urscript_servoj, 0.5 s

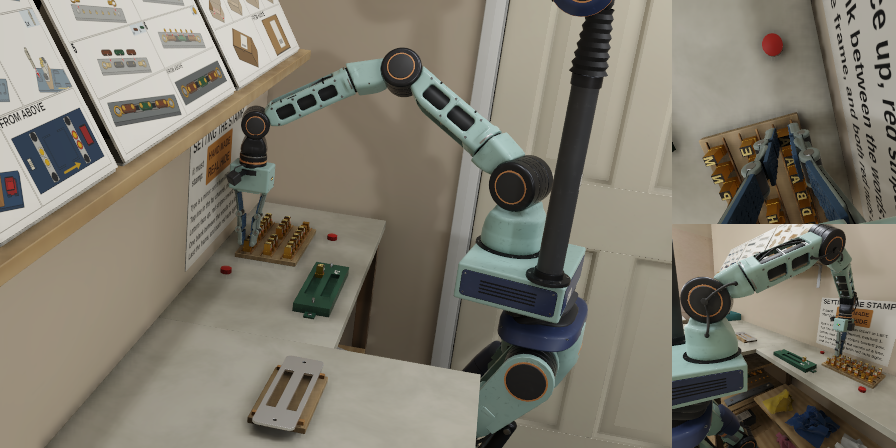R joints 13 56 35 73 -33 60 104, 636 74 872, 0 0 -100, 98 21 0, 15. Torso joints 345. Base. Camera -293 1864 1665, 34 -87 -35, -91 -40 10
servoj([0.2252, 0.9768, 0.6124, 1.2808, -0.5781, 1.0557, 1.8159])
rq_move(227)
set_torso([0.345])
set_base([0.000, 0.000, 0.0000])

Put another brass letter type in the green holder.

servoj([0.2281, 0.9491, 0.6198, 1.2737, -0.5616, 1.0868, 1.8029])
rq_move(234)
